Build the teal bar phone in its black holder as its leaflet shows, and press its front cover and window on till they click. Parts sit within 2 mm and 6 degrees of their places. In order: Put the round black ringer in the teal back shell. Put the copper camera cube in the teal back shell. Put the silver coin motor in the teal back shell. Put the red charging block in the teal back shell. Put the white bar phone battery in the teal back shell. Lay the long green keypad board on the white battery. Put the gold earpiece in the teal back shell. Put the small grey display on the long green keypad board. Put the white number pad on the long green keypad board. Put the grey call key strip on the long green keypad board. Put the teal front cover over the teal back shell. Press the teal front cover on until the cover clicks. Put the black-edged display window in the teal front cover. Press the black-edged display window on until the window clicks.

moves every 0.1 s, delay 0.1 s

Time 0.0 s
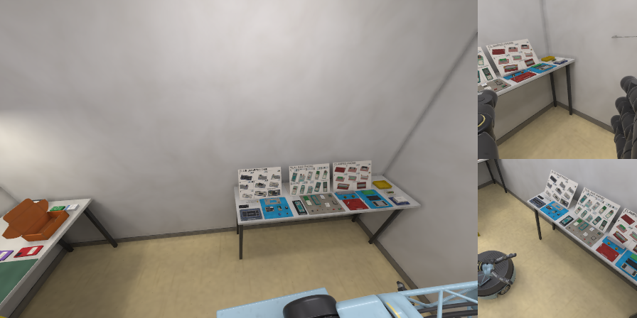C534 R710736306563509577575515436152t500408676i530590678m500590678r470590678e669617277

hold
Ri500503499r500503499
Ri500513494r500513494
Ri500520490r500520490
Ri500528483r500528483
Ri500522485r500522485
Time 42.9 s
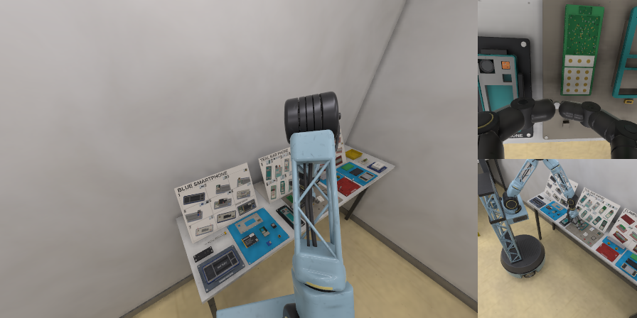C534 R586695404506600504585493552003t500485657i530620660m500512660r470619662e540534343

R469502496
R481502498
R492504499
R497506499
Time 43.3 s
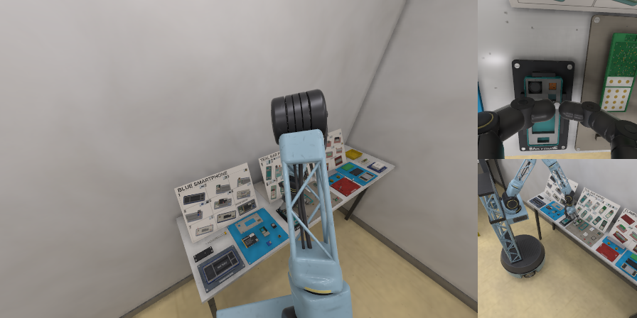C534 R574696403506600504585493552003t500485657i530620660m500512660r470619662e534533342

R500505500
R500503500
R500502500
R500502500
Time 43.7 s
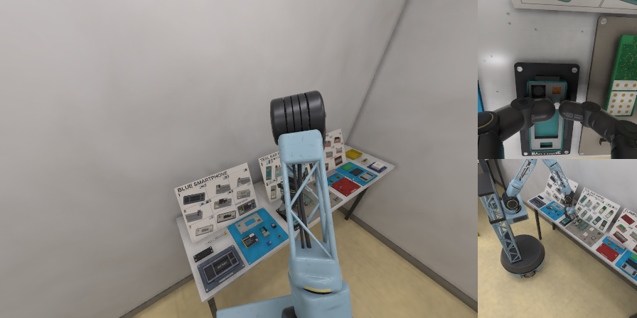C534 R574698403506600503585493552003t500485657i530620660m500512660r470619662e535534343

hold
hold
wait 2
R500501500
R500502500
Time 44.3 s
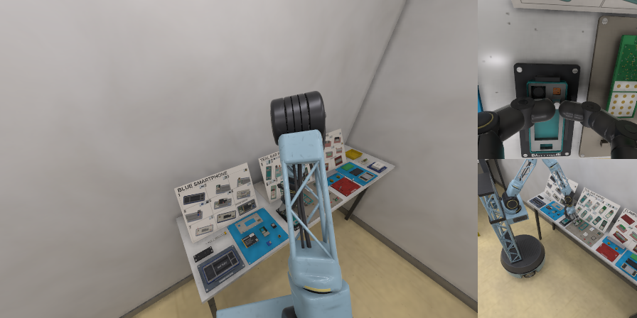C534 R574698403506600503585493552003t500485657i530620660m500512660r470619662e535534343

R500503500
hold
hold
hold
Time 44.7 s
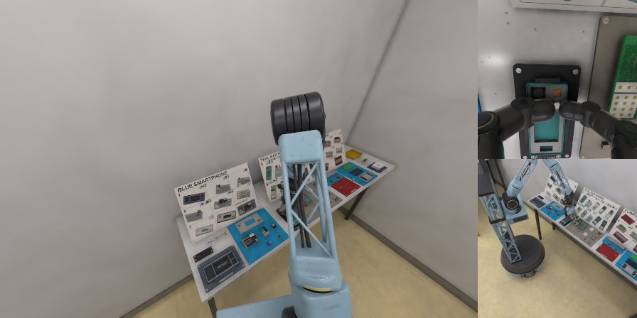C534 R574699403506600503585493552003t500485657i530620660m500512660r470619662e535535344

Rr500501499
Rm500499500r500501500
Rt500499500m500501500
Rr500501499
Rt500498500m500502500
Rt500497500m500502500r500499501
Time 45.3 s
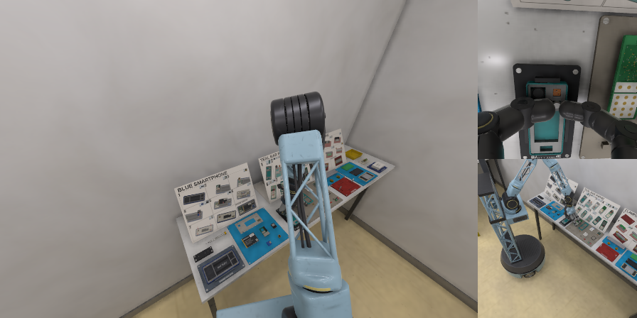C534 R574699403506600503585493552004t500485657i530620660m500512660r470619661e535535344

Rt500496500m500503500r500499501
Rt500496500
Rr500501500
Rt500497500
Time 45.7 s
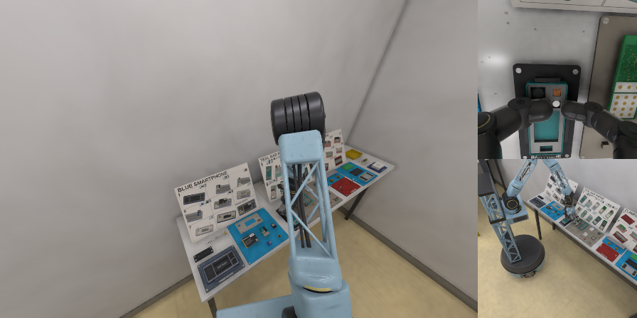C534 R574699403506600503585493552010t500481657i530620660m500515660r470619662e535535344

Rt500498501
hold
hold
R500497500t500500501
R501493500t500499501m500502500
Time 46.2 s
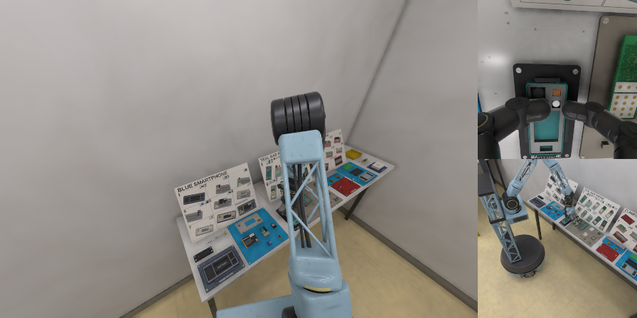C534 R574698403506600503585493552013t500479658i530620660m500516660r470618663e535534344

R506491501501500500500i500501499r500503498
R515491503502500501500t500501500i500503498m500502500r500504496
R530493506503501503500t500501500i500503497r500505496
R542495509504501504500i500503498m500501500r500505496e536500502
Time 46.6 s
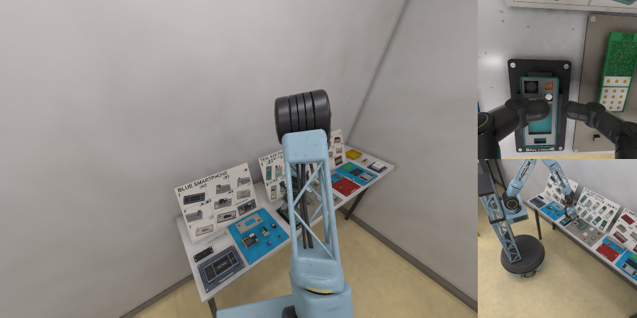C534 R580695404505600506586493551014t500480658i530623659m500517660r470621660e540533342

R549497511505501504500
R549498511506501504500
R550497511506501504500t500499500
R550497510506501505500r500501499
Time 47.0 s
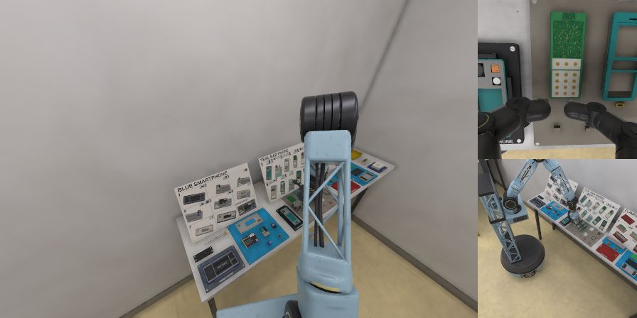C534 R599694409499599513587495550015t500480658i530625657m500518660r470623658e557534343

R549499511506501505500
R549500510506501504500r500502498
R550501511506501504500
R549501511506501504500
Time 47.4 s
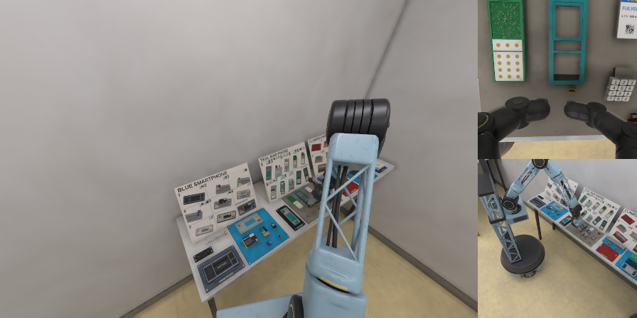C534 R619694414493598520587496549015t500479658i530624657m500518660r470623659e575538343

R550501511506501505500
R548502510506501505500
R544503509506502504500
R538503508505501503500
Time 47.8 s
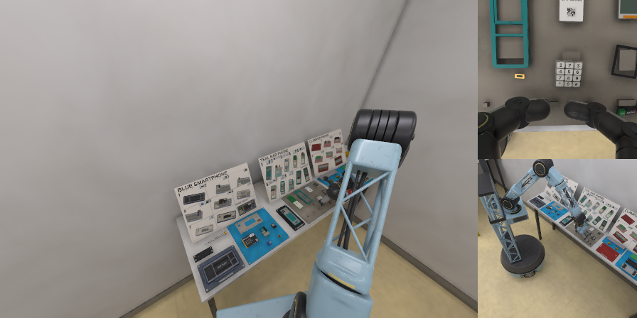C534 R638695418487595527588499547015t500479658i530624657m500518660r470623659e592544342

R526501506504501502500
R517500504
R507502501
R502504501501500500500
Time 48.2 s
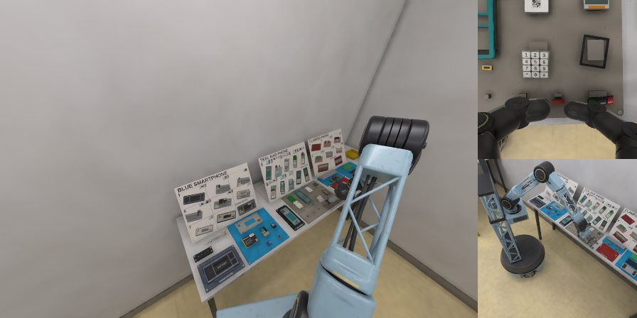C534 R647696420485594530589499546015t500479658i530624657m500518660r470623659e598548342

R500505500
R500504500
hold
hold
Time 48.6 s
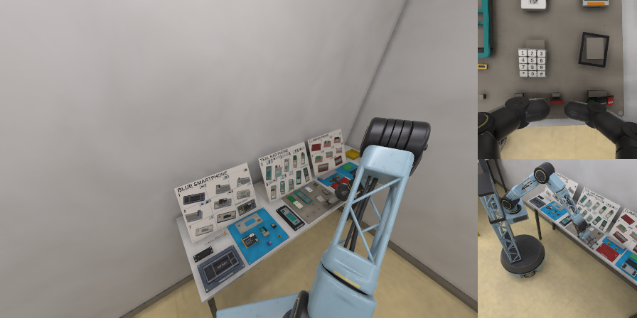C534 R647697420485594531589499546015t500479658i530624657m500518660r470623659e599548342

hold
R499503500500498500500
R499506500500496500500e501505504
R499507500
R499505500
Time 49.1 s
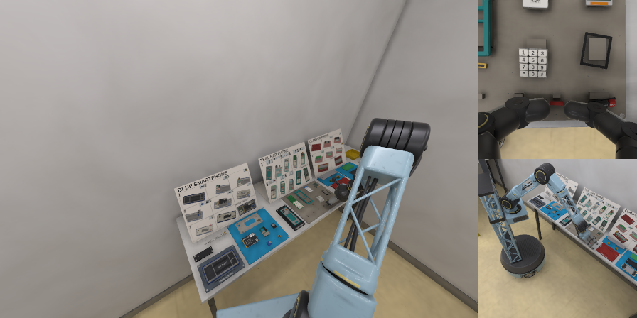C534 R646699420484594530587499549015t500479658i530624657m500518660r470623659e600550343

hold
hold
Rt500502500m500499500r500502498
Rt500505500m500495500
hold
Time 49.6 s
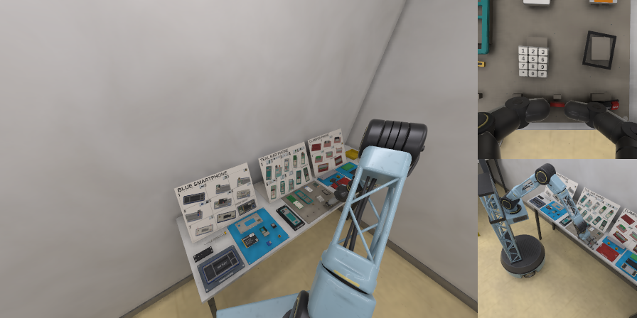C534 R646699420484594530587499549014t500480658i530624657m500518660r470622659e600550343

Rt500505500m500495500
R500500500t500500499m500499499
Ri500498501r500502498
Ri500498502r500501499
Ri500497502
Ri500498502r500501499
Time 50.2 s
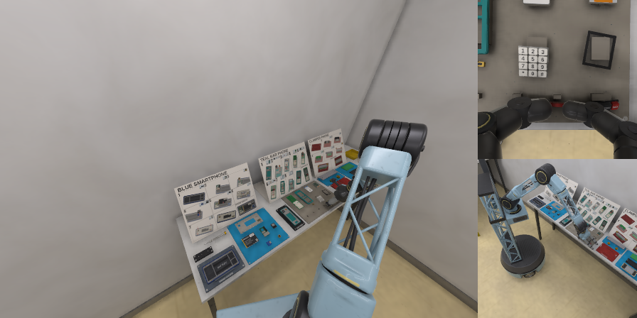C534 R646700420484594530587499549011t500481658i530622660m500516660r470621661e600550343

hold
Ri500499501
hold
R500499500
R500497500
R500494500
R500493500499499500500
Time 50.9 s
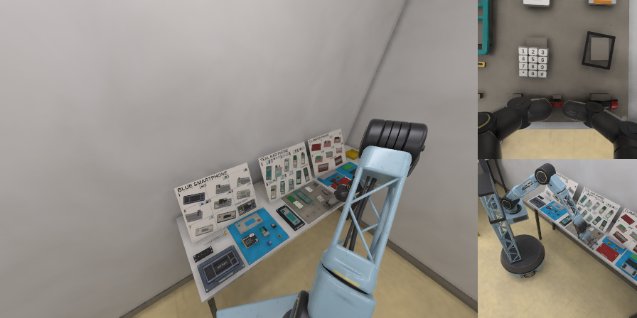C534 R646698420484594530587499549011t500481658i530620661m500516660r470619662e599549343

R500495500496499498500
R499498500492500495500
R498500500485500492500e470505523
R498500500479499488500e466510529
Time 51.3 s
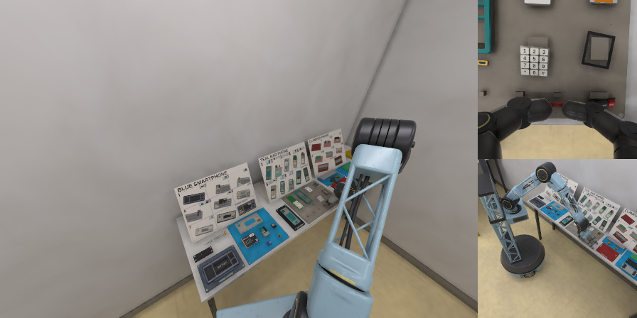C534 R646697420489597520587499550011t500481658i530620661m500516660r470619662e593550348

R499501500475499486500e464515532
R498500500473499484500e465521534
R498500500473499484500e466528536
R499501500474499485500
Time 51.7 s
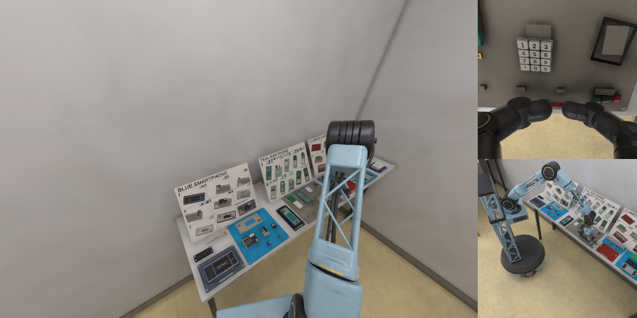C534 R646698419508599485586500552011t500481658i530620661m500516660r470619662e580557360

R500501500479500487500
R499501500485500490500
R500501500491499494500
R499504500
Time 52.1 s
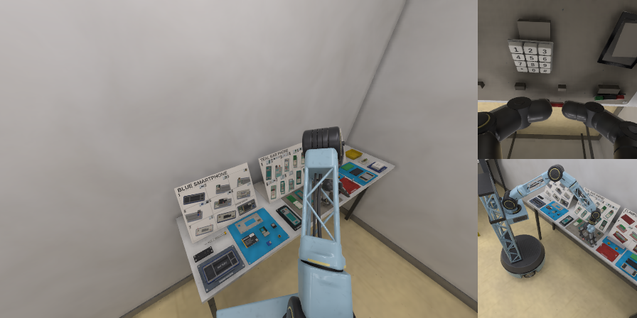C534 R646698418521591465586500552011t500481658i530620661m500516660r470619662e570568370

R499506500
R500505500
R501503500
hold
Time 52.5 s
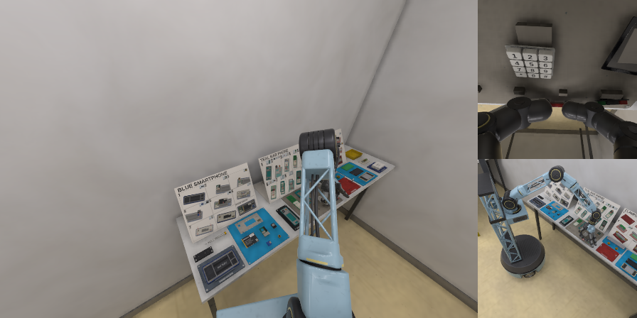C534 R646700418522590464585500552011t500481658i530620661m500516660r470619662e570569371

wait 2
Rr500501499
Rr500501500
Rt500499500m500501500
Rr500501499
Rt500498500m500502500r500500501
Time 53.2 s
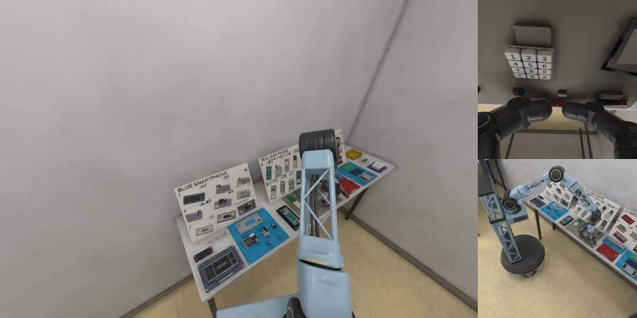C534 R646700418522591464585500552011t500481658i530620661m500516660r470619662e570569371

Rt500498500m500502500r500501500
Rt500496500m500504500
hold
hold
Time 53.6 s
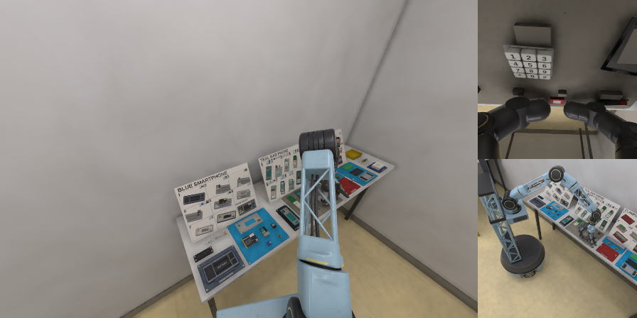C534 R646700418522591464585500552017t500478658i530620661m500519660r470619662e570569371

Rr500499501
R500499500
R500497500r500499501
R499494501r500501500
R499491502i500501499r500502498
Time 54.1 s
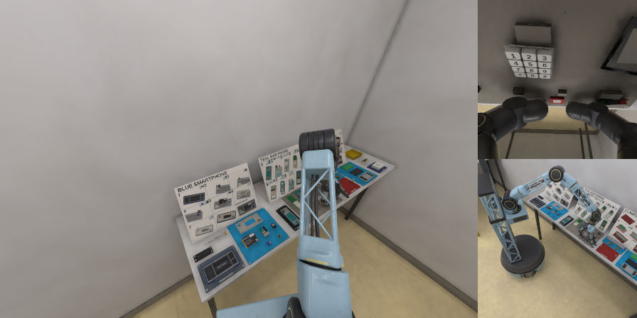C534 R646699418522591464585500552020t500477658i530620661m500520660r470619662e570569371

R499492502i500503498r500504497
Ri500504497r500504496
R500499499r500505495
hold
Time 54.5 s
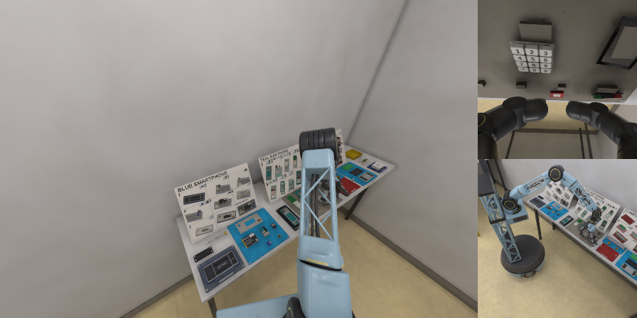C534 R646697419522591464585500552020t500477658i530624658m500520660r470622660e569568371

Ri500501499
R500498500
R500495500
R500494500501500501500r500501500
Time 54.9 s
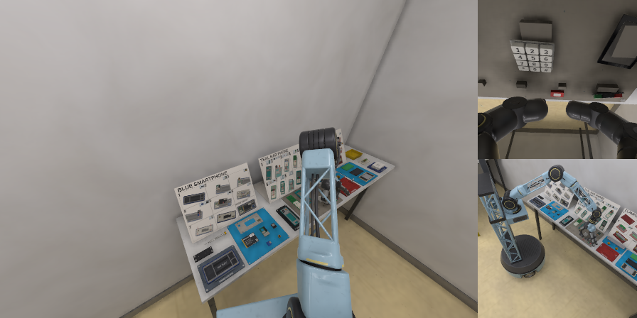C534 R646696418522591464585500552020t500477658i530623658m500520660r470624657e569567370

R500496499503500502500t500501500i500501499m500499500r500499501
R501499498507500504500r500501500
R501501497512500507500r500499501
R502501496515500509500i500501499r500499501
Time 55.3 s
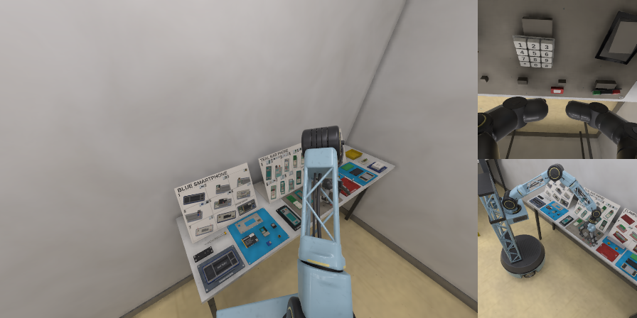C534 R646695418519593470585500552019t500477658i530622659m500520660r470624657e573562366

R503501496516500510500i500501499r500497503
R502501497516500510500i500500499m500499500r500497503
R502501497514501509500i500503497m500499500r500501499
R502500497511501507500i500503497r500501499
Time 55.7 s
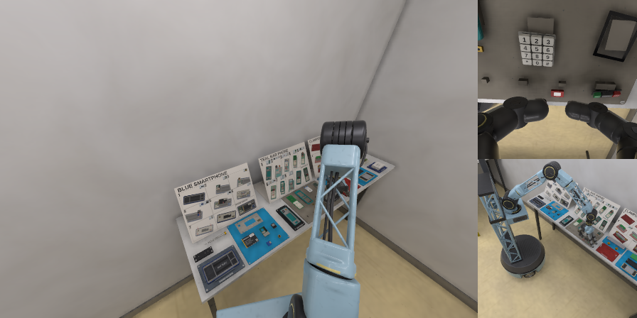C534 R646696418506599490585500552018t500477658i530620661m500519660r470622659e584553356

R501500499508500505500t500501500i500504497r500501499
R500501499505500503500r500501499
R500503500i500505496r500503497
R500505500i500502498m500499500r500503497
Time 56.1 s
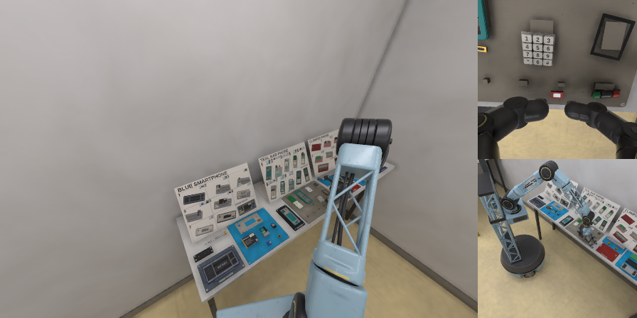C534 R647696417500600499585500552017t500478658i530622659m500519660r470621660e588551352

R500505500r500502498
Ri500499500
Rt500501500i500504496r500505496
hold
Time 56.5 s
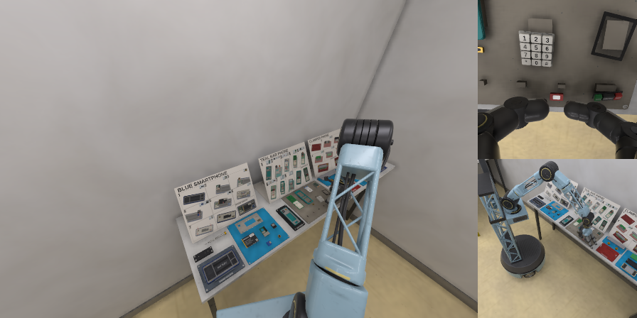C534 R647698417500600500585500552016t500478658i530620661m500518660r470620661e589552352

Ri500503497m500501500
Rt500501500i500503497
R499501501
R498502502i500503497
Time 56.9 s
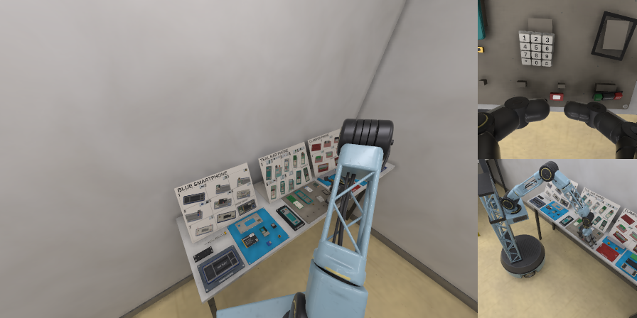C534 R647698417500600500585500552016t500479658i530619662m500519660r470625657e589552352

R497504502
R498506502i500503497
R499507501i500507494
R500506500i500507494
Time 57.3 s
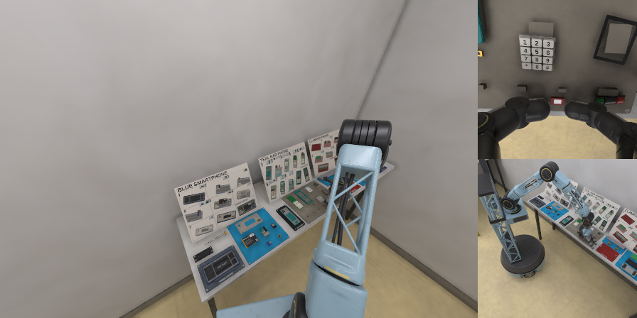C534 R646700418500600500585500552016t500479658i530618663m500519660r470625657e589553353

Ri500508493
Ri500503497
R500500500t500502500m500498500
Rt500505500m500495500
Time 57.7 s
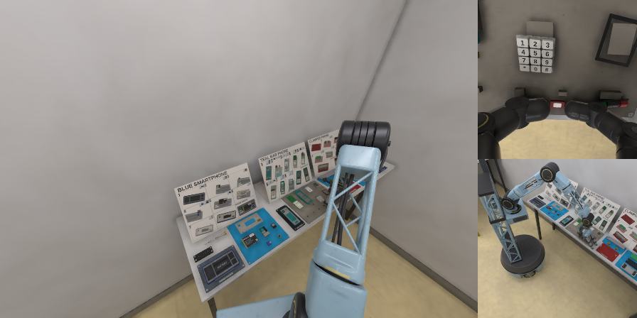C534 R646701418500600500585500552016t500479658i530625657m500519660r470625657e589554353

hold
Rt500504500m500495500
Rt500499499i500499501m500499499r500499501
Rt500499499i500498502r500497502
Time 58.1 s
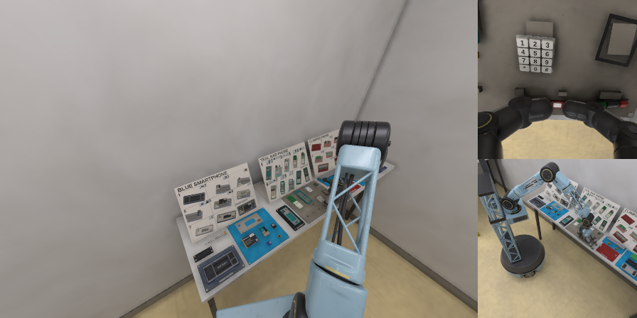C534 R646701418500600500585500552010t500482659i530625657m500516661r470625657e589554353

Ri500497503r500497503
Rt500501500i500497503m500499500r500497503
Ri500498501m500499500
Rr500499500
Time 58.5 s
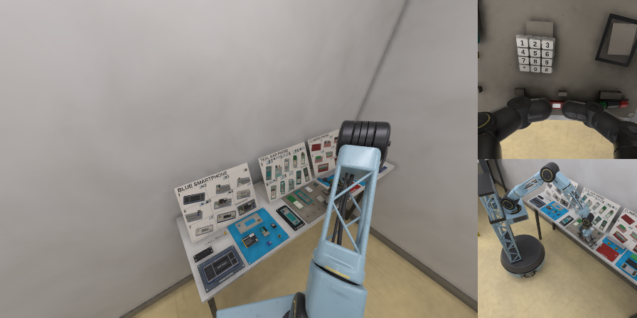C534 R646701418500600500585500552011t500481658i530622660m500516660r470622660e589554353

Ri500501499
hold
R500498500
R500497500
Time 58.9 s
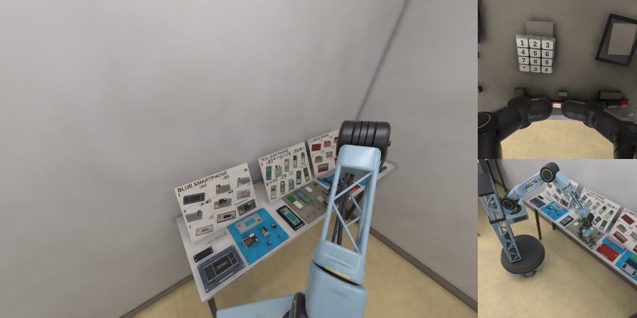C534 R646701418500600500585500552011t500482658i530619662m500516660r470617664e589554353

R500495500
R499493499
R493489497
R485486492i500502498
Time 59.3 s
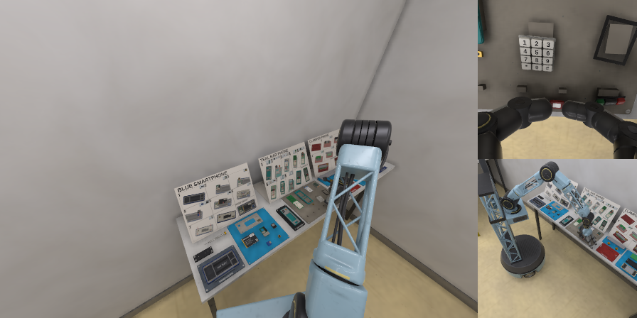C534 R645698417500600500585500552011t500482658i530620661m500516660r470617664e588552352

R470488485
R458492479
R450497475
R449498474
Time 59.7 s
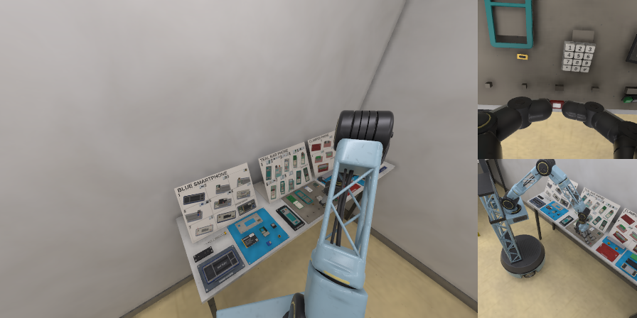C534 R630694410500600500585500552011t500482658i530618663m500516660r470617664e579542346

R449498474
R449498475
R450499475
R450501475
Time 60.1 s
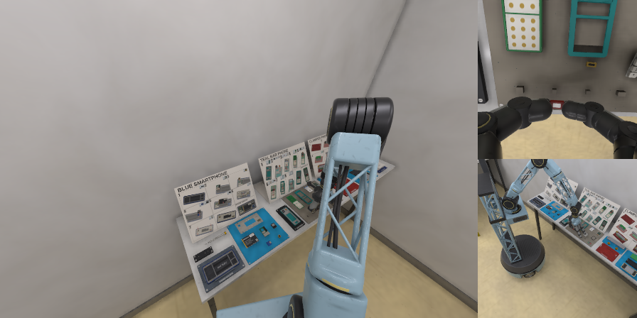C534 R609694399501600500585499552011t500482658i530618663m500516660r470617664e568533340

R450502474
R450502475500499501500
R455503477
R461503480
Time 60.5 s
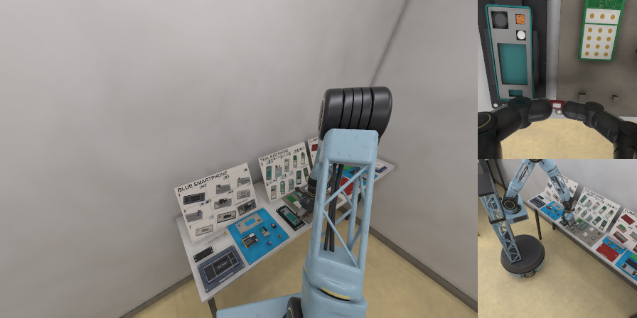C534 R590695389500600501585499553011t500482658i530618663m500516660r470617664e559528334

R472503486
R483502492t500501499
R492503496
R497505498
